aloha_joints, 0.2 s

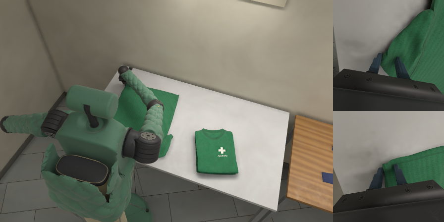R joints 57 -7 -69 48 -140 76 -128, 912 221 836, 21 0 -98, 1 -100 0, 31. L joints 9 61 -50 133 -138 85 -122, 415 287 836, 0 0 -100, -3 -100 0, 37. Torso joints 849. Base. Camera -559 -487 2609, 58 14 -80, 27 -96 2
[0.160, 1.061, -0.872, 2.314, -2.406, 1.482, -2.121, 0.34, 0.996, -0.113, -1.212, 0.838, -2.435, 1.332, -2.237, 0.28, 0.849, 0.000, 0.000, 0.000]

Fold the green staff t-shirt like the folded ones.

[0.160, 1.055, -0.876, 2.313, -2.411, 1.484, -2.118, 0.31, 0.994, -0.108, -1.213, 0.840, -2.434, 1.330, -2.239, 0.25, 0.849, 0.000, 0.000, 0.000]
